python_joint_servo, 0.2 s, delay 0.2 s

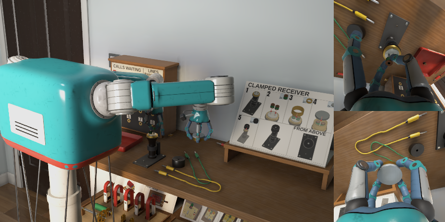R joints 77 61 -82 97 -88 76 -158, 481 -281 177, 0 1 -100, 88 47 1, 43, tips 0 -28 123, 29 0 123, 0 28 122, -27 0 122. L joints 80 6 -68 59 -106 91 -133, 487 -36 160, 2 3 -100, -94 33 -1, 9, tips 0 11 122, 76 0 122, 0 -12 123, -76 0 122. Torso joints 577. Base. Camera -809 -1094 800, 76 57 -32, 61 -79 1
right.servo_j([1.344, 1.071, -1.432, 1.687, -1.543, 1.323, -2.749])
right.gripper.move(0.043)
right.move_thumb(0.000, -0.028, 0.123)
right.move_index(0.029, 0.000, 0.123)
right.move_middle(0.000, 0.028, 0.122)
right.move_ring(-0.027, 0.000, 0.122)
left.servo_j([1.394, 0.110, -1.179, 1.030, -1.858, 1.582, -2.328])
left.gripper.move(0.009)
left.move_thumb(0.000, 0.011, 0.122)
left.move_index(0.076, 0.000, 0.122)
left.move_middle(0.000, -0.012, 0.123)
left.move_ring(-0.076, 0.000, 0.122)
torso.move(0.577)
base.move(0.000, 0.000, 0.000)

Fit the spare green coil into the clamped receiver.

right.gripper.move(0.028)
right.move_thumb(0.000, -0.016, 0.119)
right.move_index(0.012, -0.004, 0.117)
right.move_middle(0.000, 0.014, 0.117)
right.move_ring(-0.012, -0.004, 0.116)
left.servo_j([1.385, 0.107, -1.192, 1.025, -1.871, 1.567, -2.330])
left.gripper.move(0.000)
left.move_thumb(0.000, 0.000, 0.116)
left.move_middle(0.000, 0.004, 0.114)
left.move_ring(-0.076, 0.000, 0.121)
